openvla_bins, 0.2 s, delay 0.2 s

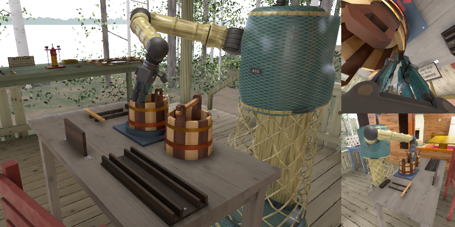R -139 -65 1167, -38 83 41, -37 26 -89, 11. Base. Camera 1271, 1 -95 -32

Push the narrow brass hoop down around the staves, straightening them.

128 128 128 128 128 128 54 128 128 128
